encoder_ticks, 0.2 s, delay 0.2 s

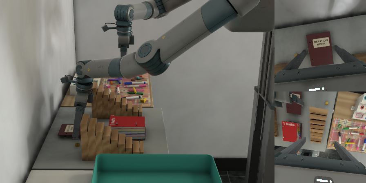R joints 52 43 -69 114 62 -95 65, 516 -216 213, 0 0 -100, -1 -100 0, 128. L joints 49 -2 -64 44 36 -69 43, 706 0 28, 17 0 -99, -1 -100 0, 128. Torso joints 902. Base. Camera 477 1567 760, -1 -94 -34, -100 1 1
2637,2533,1267,3345,2759,967,2790,128,2604,2029,1321,2548,2460,1262,2540,128,902,0,0,2048

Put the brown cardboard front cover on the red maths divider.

2637,2533,1267,3345,2759,967,2790,128,2604,2029,1321,2549,2460,1260,2540,100,902,0,0,2048
